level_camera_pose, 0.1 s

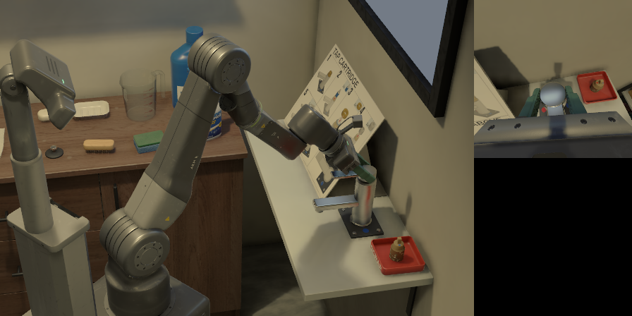R 344 1153 1526, 72 69 6, 8 1 -100, 45. Base. Camera 2183, 1 59 81, 100 -1 0
R586788632572569506508501400045 B500500500

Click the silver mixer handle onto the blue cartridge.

R586787631572569507509500400080
